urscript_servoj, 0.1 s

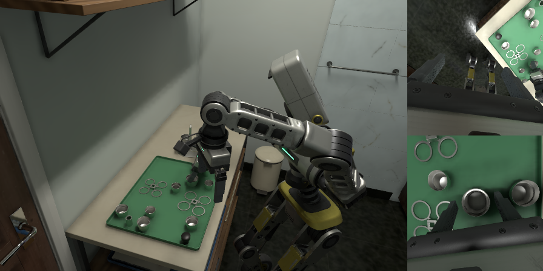R joints 98 62 -110 131 -120 81 102, 399 -260 60, 35 -19 -92, -48 -88 0, 71. L joints 142 14 -134 52 -36 104 -155, 495 176 402, 0 0 -100, 0 -100 0, 110. Torso joints 388. Base. Camera 706 674 869, -30 -80 -52, -94 33 5
servoj([1.7050, 1.0750, -1.9269, 2.2822, -2.0949, 1.4224, 1.7839]) # right
rq_move(91) # right
servoj([2.4832, 0.2482, -2.3316, 0.9162, -0.6367, 1.8166, -2.7081]) # left
rq_move(0) # left
set_torso([0.388])
set_base([0.000, 0.000, 0.0000])

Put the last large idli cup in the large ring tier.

servoj([1.6686, 1.0682, -1.9423, 2.2720, -2.1397, 1.3999, 1.8007]) # right
